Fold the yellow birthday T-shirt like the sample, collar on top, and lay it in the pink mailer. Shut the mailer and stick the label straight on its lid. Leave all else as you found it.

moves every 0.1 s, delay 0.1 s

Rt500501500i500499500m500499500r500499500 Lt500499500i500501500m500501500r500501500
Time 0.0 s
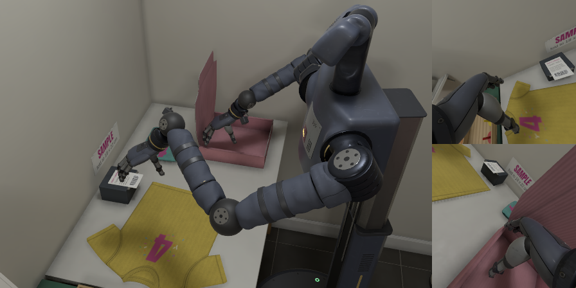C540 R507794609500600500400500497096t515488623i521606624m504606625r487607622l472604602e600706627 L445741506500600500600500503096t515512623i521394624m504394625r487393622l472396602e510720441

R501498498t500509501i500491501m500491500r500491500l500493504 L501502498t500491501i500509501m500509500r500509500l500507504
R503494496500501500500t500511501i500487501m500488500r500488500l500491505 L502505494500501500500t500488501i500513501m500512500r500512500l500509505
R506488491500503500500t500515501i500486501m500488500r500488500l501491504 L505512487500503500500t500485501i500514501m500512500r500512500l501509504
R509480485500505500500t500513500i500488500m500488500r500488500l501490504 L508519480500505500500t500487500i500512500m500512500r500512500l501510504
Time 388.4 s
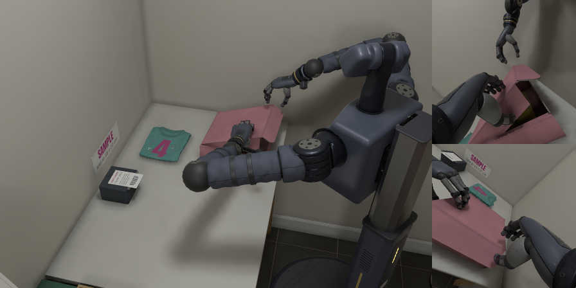C540 R565768641485599505406484529044t515517624i521576625m504577625r488578622l473580609e671703644 L536785603522579558478561424065t515493624i521413625m504413625r487413622l473411609e489731491

R493501483t500497500
R493503482
R493503482501500501500i500501500e487501502
R493503483
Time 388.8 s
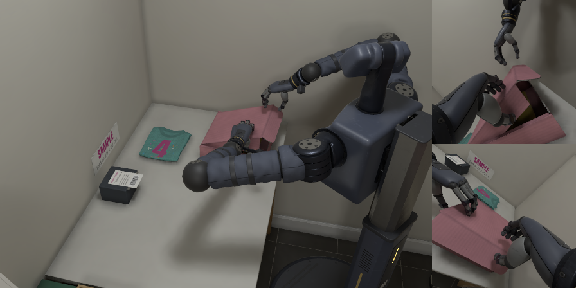C540 R561768633485599504406484529045t515517624i521577625m504577625r488578622l473580609e666703645 L536785603522579558478561424065t515493624i521413625m504413625r487413622l473411609e489731491

R494504482
R494506483
R494508485 L500500500
R496512490 Li501500501
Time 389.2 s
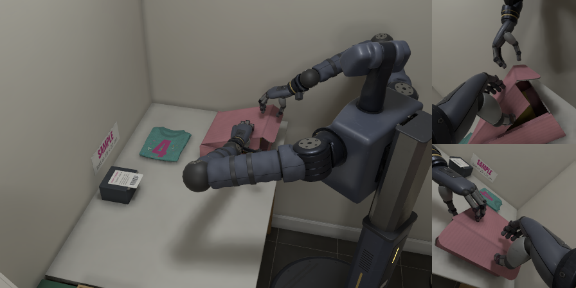C540 R559771626484599505406484529045t515517624i521577625m504577625r488578622l473580609e661706646 L536785603522579558478561424065t515493624i521413625m504413625r487413622l473411609e489731491

R499514496
R500513500
R501510500
R500507500
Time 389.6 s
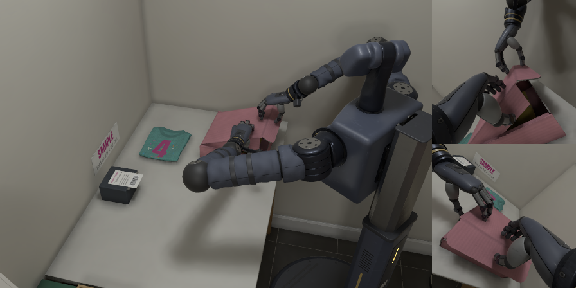C540 R558776624484599505406484529046t515517624i521577625m504577625r488578622l473580609e660709646 L536785603522579558478562424065t515493624i521413626m504413625r487413622l473411609e489731491

R500504500
R500502500 Li500501500
Rm499501500
hold
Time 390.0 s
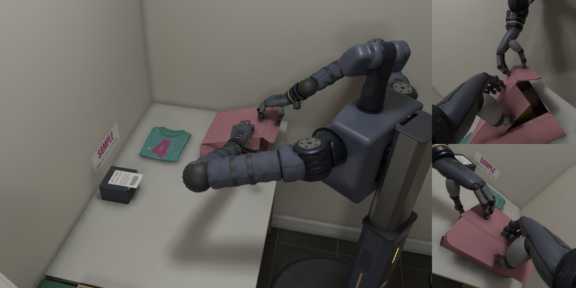C540 R558778624484599505406483529046t515517624i521577625m504577625r488578622l473580609e659710646 L536785603522579558478561424065t515493624i521413626m504413625r487413622l473411609e489731491

hold
L499498498t500495500i500504500m500505500r500505500l500505500
L498496496
Rm501500500 L497494494499499500500t500495500m500505500r500505500l500505500
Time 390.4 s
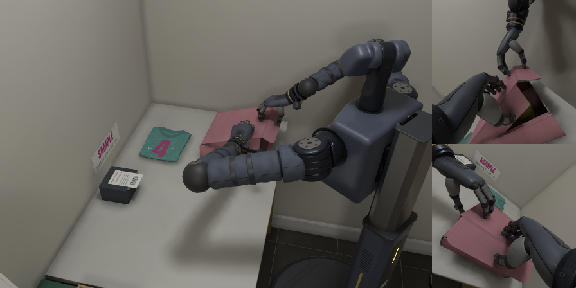C540 R558778624484599505406483529046t515516624i521577625m504578625r488578622l473580609e660710646 L536784602522579558478561424058t516489624i521416626m504417625r487416622l473415609e489730490

L495491492t499496500i500504500m500505500r500505500l499505500
L491488489t499496500i500504500m500505500r500505500l499505500
L487486488499500500500t500496500i500504500m500505500r500505500l500505500
Rm499499500 L481490494498499500500t500496500i500506500m500505500r500505500l500505500
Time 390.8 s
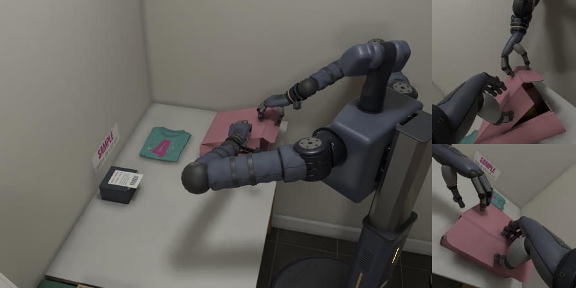C540 R558778624484599505406483529046t515516624i521577625m505578625r488578622l473580609e660710646 L532780598521580557479560423048t515485624i521421626m504423625r487422622l472421609e489727484

L475496501497499500500t500496500m500505500r500505500l500505500
L472500506497499500500t500496500i500506500m500505500r500506500l500505500
L471501509497498500500t500496500i500507500m500505500r500506500l500505500e505519497
L472500512t500496500i500506500m500505500r500506500l500505500e503512505
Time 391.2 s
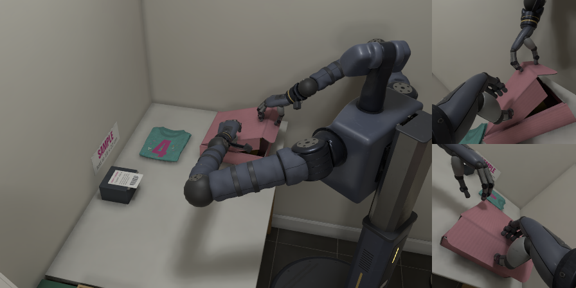C540 R558778624484599505406483529046t515516624i521577625m504577625r488578622l473580609e660710646 L520779600520582553481557420037t515480624i521428626m504429625r488429622l473427609e491735480

L473500513498499500500t500496500i500507500m500505500r500506500l500505500e502510508
L474501514498499500500t500495500i500507500m500505500r500506500l500505500
Rm501500500 L474501514498499501500t500495500i500507500m500505500r500506500l500505500
L475501515498498500500t500495500i500507500m500505500r500506500l500505500
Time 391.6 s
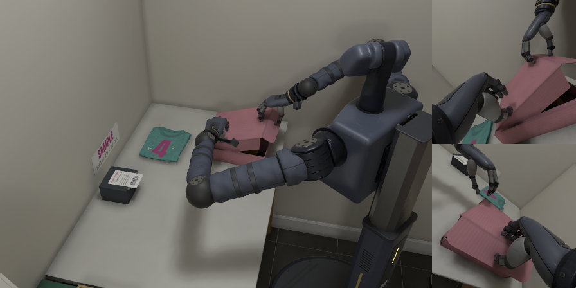C540 R558778624484599505406483529046t515516624i521577625m504577625r488578622l473580609e660710646 L508779606519584551481554418024t515475624i521437626m504435625r488437622l473434609e492739484

L475502515498498500500t500495500i500507500m500505500r500506500l500505500
L475504515498499500500t500495500i500507499m500505500r500506500l500505500
L476506516498499500500t500495500i500507499m500505500r500506499l500505500
L477507516497498501500t500495500i500506500m500505500r500506499l500505500
